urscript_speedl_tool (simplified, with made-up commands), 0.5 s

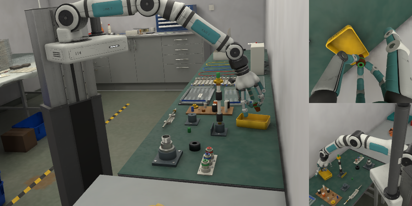R 400 457 1283, 34 94 -6, 84 -33 -43, 21, tips 0 -18 145, 89 -29 145, 11 15 146, -11 14 146, -89 -29 145. Base. Camera 553, -3 31 95, 100 9 0

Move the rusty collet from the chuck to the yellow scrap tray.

speedl(in_tool([-0.008, -0.015, 0.033, 0.01, 0.00, 0.00]), a=5)
rq_move(245)
set_thumb([0.000, 0.000, 0.000])
set_index([0.000, 0.000, 0.000])
set_middle([0.000, 0.000, 0.000])
set_ring([0.000, 0.000, 0.000])
set_little([0.000, 0.000, 0.000])
set_base([0.000, 0.000, 0.000])
